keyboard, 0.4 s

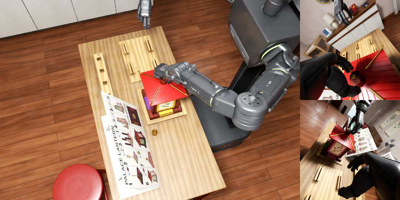R -1 1015 914, 1 100 0, -9 0 -100, 51, tips 13 8 105, 20 71 106, 5 71 105, -8 34 56, -18 33 50. L 73 1038 617, -1 100 0, 64 0 -77, 42, tips 13 -11 104, 20 -66 106, 5 -66 105, -8 -34 50, -19 -34 45. Base. Camera 1296, 1 90 44, 100 -1 0

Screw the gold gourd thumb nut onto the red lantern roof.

R> x1 L> a15 s76 q10 z3 index 0 -2 0 ring 0 0 1 little 0 0 1
